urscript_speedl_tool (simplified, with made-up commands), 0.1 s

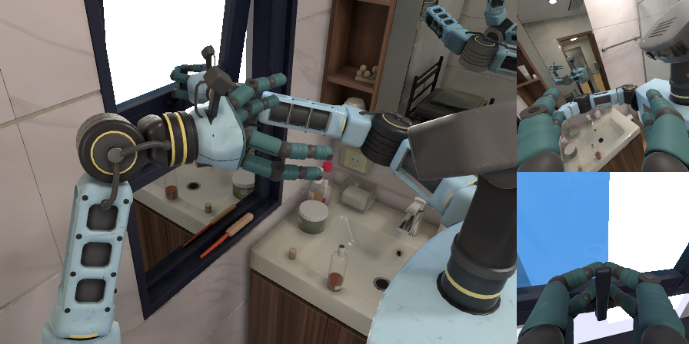R -164 371 931, -66 7 74, 75 0 67, 0, tips 19 -6 127, 19 8 128, -19 12 129, -19 -12 130. L 52 249 477, 91 7 41, 37 30 -88, 112, tips 19 66 131, 19 -66 131, -19 -66 131, -19 66 131. Camera 956, 2 56 83, 100 -3 0

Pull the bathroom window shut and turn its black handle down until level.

right: speedl(in_tool([-0.010, 0.034, -0.143, 0.00, 0.00, 0.00]), a=5)
right: rq_move(255)
right: set_thumb([0.000, 0.000, 0.000])
right: set_index([0.000, 0.000, 0.000])
right: set_middle([0.000, 0.000, 0.000])
right: set_ring([0.000, 0.000, 0.000])
left: speedl(in_tool([0.005, 0.010, 0.004, 0.00, 0.00, 0.00]), a=5)
left: rq_move(0)
left: set_thumb([0.000, 0.000, 0.000])
left: set_index([0.000, 0.000, 0.000])
left: set_middle([0.000, 0.000, 0.000])
left: set_ring([0.000, 0.000, 0.000])
